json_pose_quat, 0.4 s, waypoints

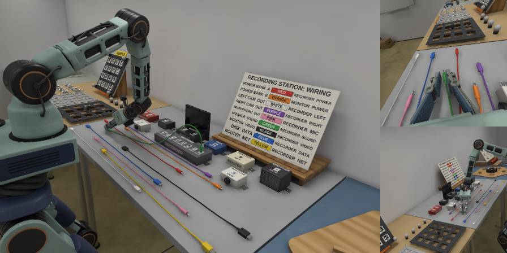R 398 371 31, -19 80 -57, 97 25 2, 17. Base. Camera -103 -822 533, 61 70 -37, 76 -64 3
{"arm": {"position": [0.398, 0.371, 0.031], "rotation": [0.363, -0.540, -0.701, -0.291], "gripper": 0.017}, "base": [0.000, 0.000, 0.000]}

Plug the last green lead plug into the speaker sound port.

{"arm": {"position": [0.397, 0.372, 0.023], "rotation": [0.362, -0.541, -0.701, -0.291]}}
